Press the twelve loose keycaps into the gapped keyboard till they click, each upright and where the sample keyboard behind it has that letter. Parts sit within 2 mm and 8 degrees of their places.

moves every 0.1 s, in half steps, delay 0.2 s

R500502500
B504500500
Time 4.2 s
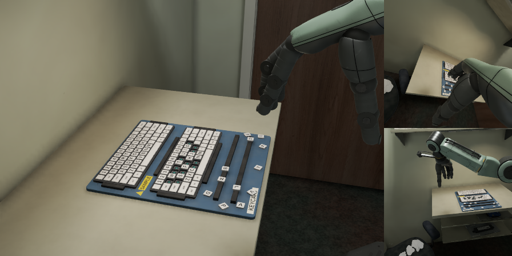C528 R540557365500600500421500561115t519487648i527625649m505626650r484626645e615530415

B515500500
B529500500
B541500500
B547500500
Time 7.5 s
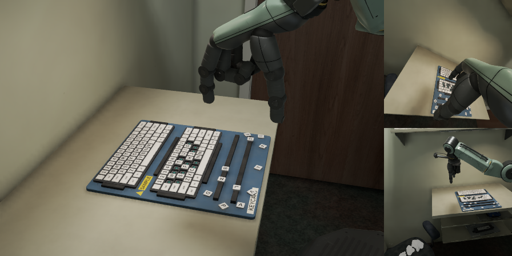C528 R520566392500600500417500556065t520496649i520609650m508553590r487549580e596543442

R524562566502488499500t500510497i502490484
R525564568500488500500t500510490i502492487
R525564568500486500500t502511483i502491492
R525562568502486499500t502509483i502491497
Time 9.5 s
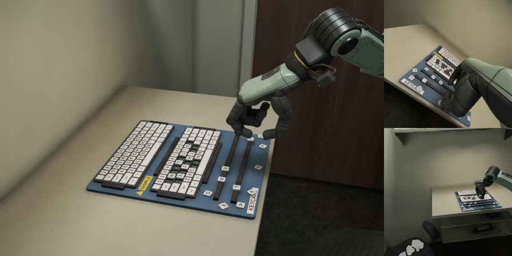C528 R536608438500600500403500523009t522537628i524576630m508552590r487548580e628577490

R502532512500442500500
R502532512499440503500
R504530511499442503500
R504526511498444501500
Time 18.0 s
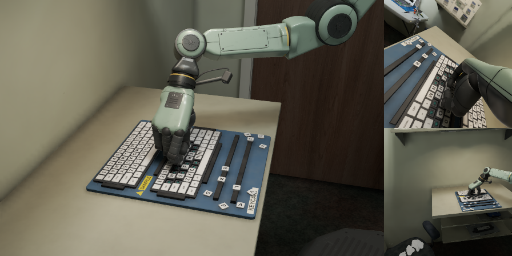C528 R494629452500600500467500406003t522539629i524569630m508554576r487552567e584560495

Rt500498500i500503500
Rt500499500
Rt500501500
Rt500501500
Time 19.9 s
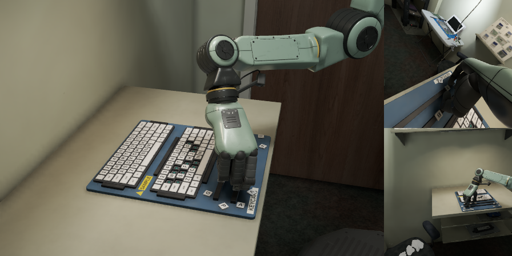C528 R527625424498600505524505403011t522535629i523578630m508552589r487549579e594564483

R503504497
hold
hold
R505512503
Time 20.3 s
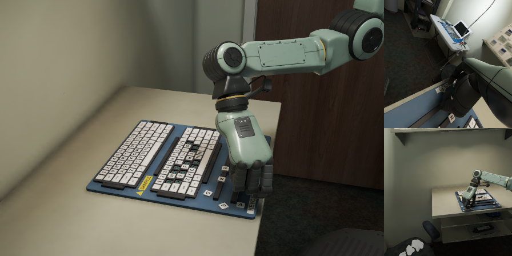C528 R531627421498600505531505405011t522535629i523578630m508552589r487549580e595564481

R509520503
R509522501
R504516501t500502500i500498500
R500510500t500505500i500495500
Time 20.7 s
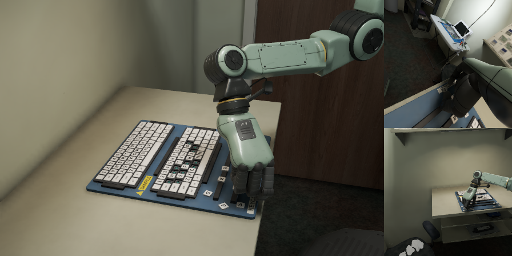C528 R532629421498600505531505405011t522535629i523578630m508552589r487549580e596565482

hold
Ri500495500
R500502500500498500500i501495500
Rt500501500i500495500
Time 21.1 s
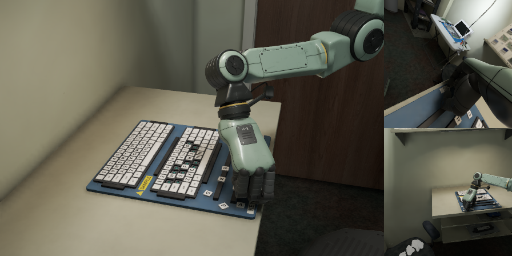C528 R532631421498600505531505405005t522539629i524574631m508552589r487549580e596565482

Rt500501500i500495500
Rt501500500i500498500
Rt501501499i501498499r500500499
Rt501504497i501497497m500500497r500500497
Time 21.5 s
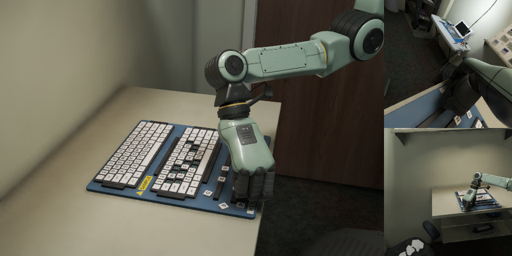C528 R532631421498600505532505405002t522540629i524569631m508552589r487549580e596565481

Rt500506497i501495497m500500496r500500496
hold
R500496500t501507498i501494498m500500496r500500497
R500490500i501494497m500500496r500500497
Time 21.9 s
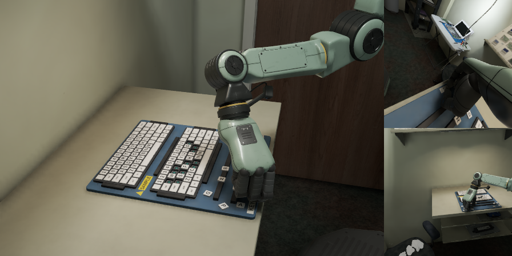C528 R532631421498600505532505405002t522540628i525569630m508552587r487549577e596565481

R500486500m500500496r500500497
R499482503500504500500m500500496r500501497
R494482506500516500500m500500496r500501497
R484484514500532500500
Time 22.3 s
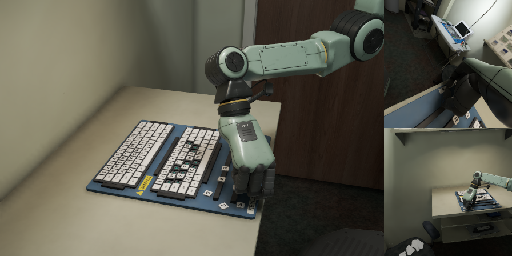C528 R532629421498600505532505405002t522540629i525569631m508552582r487549573e596565482

R472492524498558501500m500501497r500501497
R462500532498580501500
R461502534498584501500
R461502534496582501500m500501499r500501498
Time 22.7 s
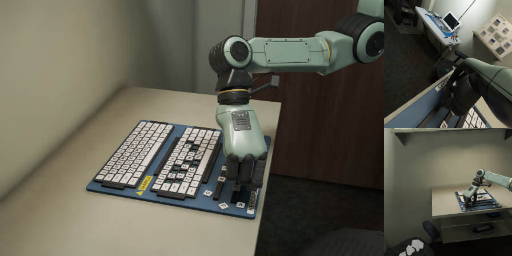C528 R529625424500600505506505400002t522540629i525569631m508553578r487550570e601568485

R464502531497578503500
R467502528499572503500
R468502525501568502500
R468502525501566504500
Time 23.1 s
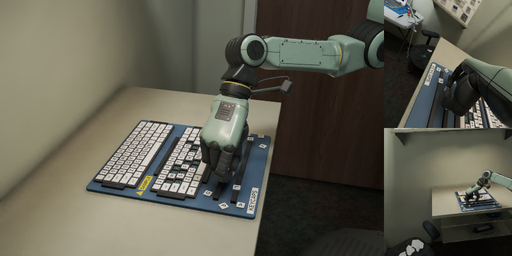C528 R520625431502600502446503416003t522540629i525569631m508554576r487551567e611573490

R468502525501566504500
R470504525501564504500
R470502525501564504500
R470502525501564502500
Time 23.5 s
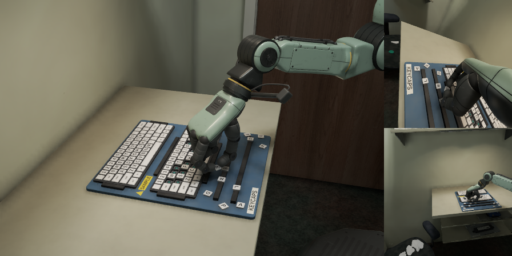C528 R513625437502600501412502453003t522540629i525569631m508554576r487551567e615574490

R470506525501564502500
R470510525501566504500
R473514520503556503500
R481518513503536501500
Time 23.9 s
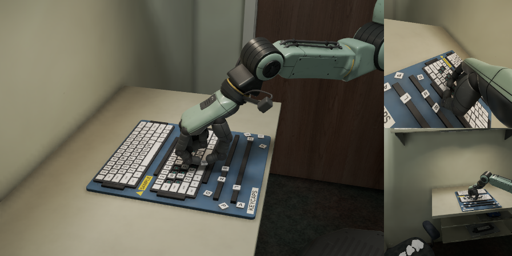C528 R507625443501600499400501500003t522540629i525569631m508554576r487551567e613573487

R492516507503518501500
R499508503503508501500
hold
hold
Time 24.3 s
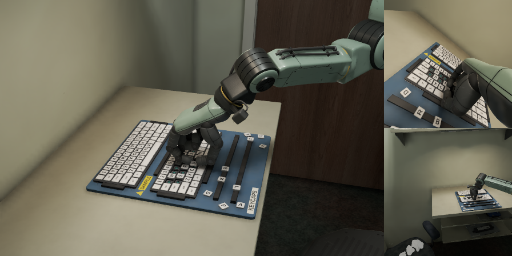C528 R502628446500600500404500529003t522540629i525569631m508554576r487551567e608571483

hold
R500504500500502500500
R501506502
R501506502500502500500
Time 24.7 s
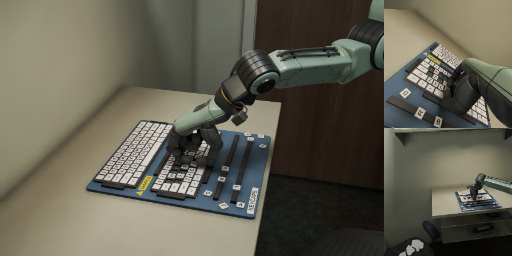C528 R503628446500600500405499531003t522540629i525569631m508554576r487551567e608571483

Rt500505497i501496498
Rt500502499i500499499
Rt500499500i500501500
hold
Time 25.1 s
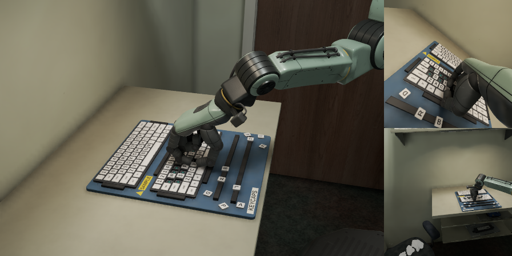C528 R503629446500600500405499532003t522540629i525569631m508554576r487551567e608571483

Rt500498500i500501500
Rt500497500i499504500m500499504r500498504
Rt500499500m500498508r500497507
Rt500501500m500498509r500498509
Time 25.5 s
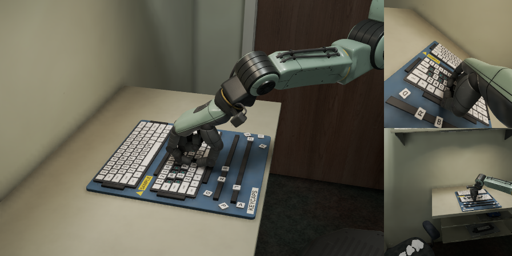C528 R503629446500600500405499532004t522539629i525570631m508554576r487551567e608571483

Rm500500507r500499507
Rm500500505r500500505
Rr500500503
Rm500500503r500500502
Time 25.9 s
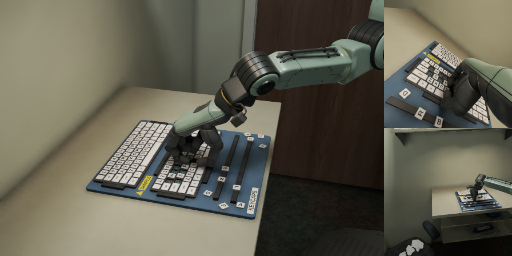C528 R503629446500600500405499532005t522539629i524573631m508552586r487548577e608571483

hold
hold
R502496499
R508490499t500499500i500502500
R544484492499494498500t500497500i500503500
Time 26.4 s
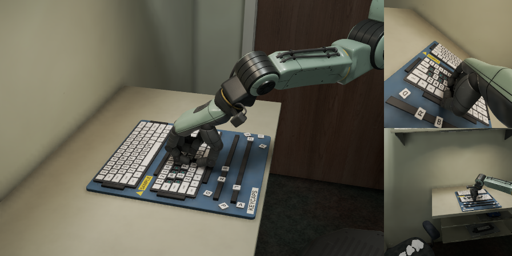C528 R503629446500600500405499532005t522539629i524573631m508552589r487548579e608571483

R581482483499490498500
R583486485500488500500
R566496489500490500500
R534502493
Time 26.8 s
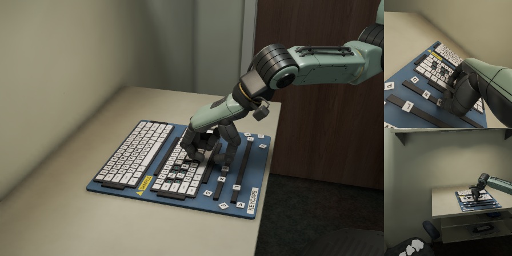C528 R514625444500600500404500527009t522536629i524576631m508552590r487548579e615574486

R509506497
R500504500
hold
hold
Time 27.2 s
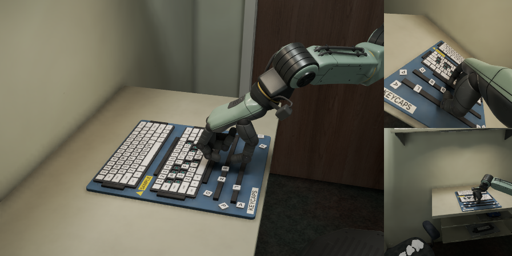C528 R521625443500600500403500524009t522536629i524576631m508552590r487548579e622576488

hold
R498512494
R497520491
R497520492
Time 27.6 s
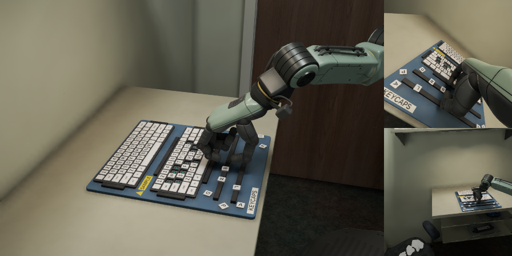C528 R521626442500600500403500524009t522536629i524576631m508552590r487548579e622576488

R499514498t500502500i500498500
R500508500t500506500i500495500
R501506502t500505500i500495500
R500504500i501495500
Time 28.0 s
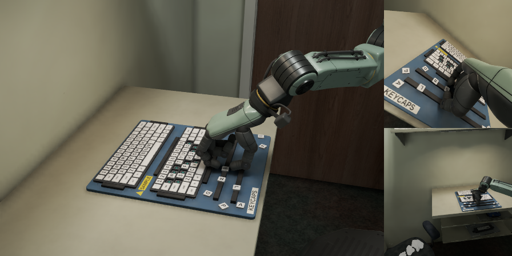C528 R520628441500600500403500524008t522537629i524575631m508552590r487548579e621575488

Rt500502500i501495500
Ri501495500
Rt500499499i500498499
Rt500502497i500497497m500500498r500500499
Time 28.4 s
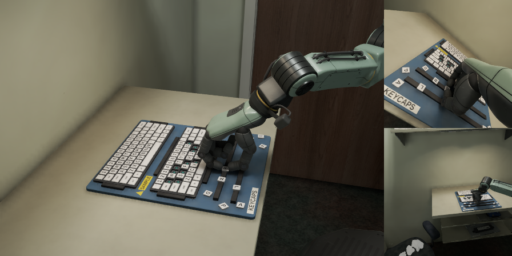C528 R520629441500600500403500524001t522541630i525570632m508552590r487548579e621575488

Rt501505496i501496496m500499496r500500496
Ri501496497
R500496500t501507498i501494498m500500496r500500496
R493488504m500500496r500500497
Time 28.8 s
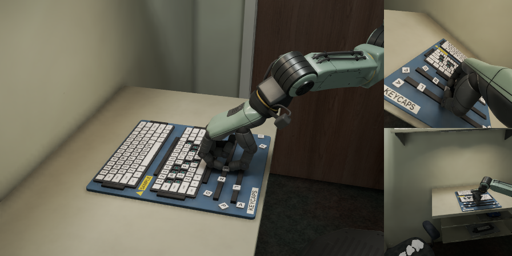C528 R520629441500600500403500524002t522540628i525569630m508552587r487548577e621575488

R460488524500506500500m500500496r500500497
R427494541500512500500m500500496r500501497
R425506542500510500500
R441516532500508500500t501507497m500500496r500501497
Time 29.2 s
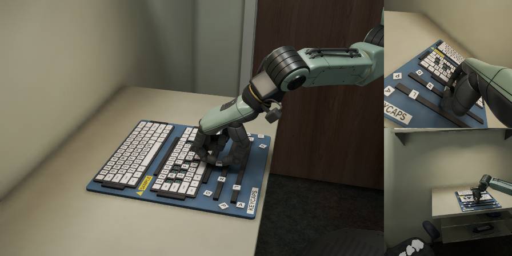C528 R515626445500600500404500527001t522540629i524569631m508552582r487548573e619575487

R470512516
R493504504m500501497r500501497
hold
hold
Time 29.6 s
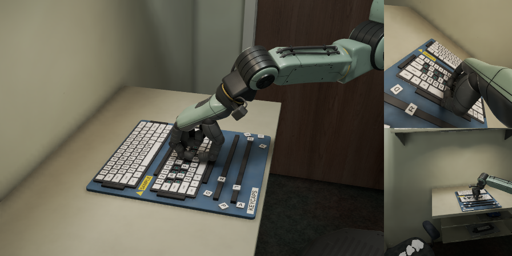C528 R504628451501600500405501532001t522540629i524569631m508552577r487550569e610572486

R500506500m500501499r500502499
R501508502
hold
Rt501505498i501496498
